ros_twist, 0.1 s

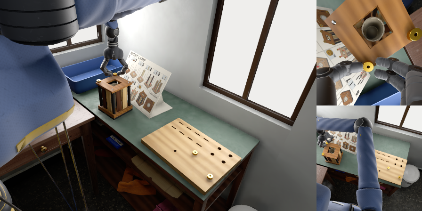R 743 231 964, -1 0 -100, -68 74 0, 26, tips 0 -25 159, 15 23 160, -15 23 160. Camera -178 -670 1611, 70 44 -56, 56 -83 5

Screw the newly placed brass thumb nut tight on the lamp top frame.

twist: {linear: {x: 0.000, y: 0.000, z: 0.000}, angular: {x: -0.02, y: -0.01, z: 1.95}}
gripper: {position: 0.026}
thumb: {thumb_x: 0.000, thumb_y: 0.000, thumb_z: 0.000}
index: {index_x: 0.000, index_y: 0.000, index_z: 0.000}
middle: {middle_x: 0.000, middle_y: 0.000, middle_z: 0.000}
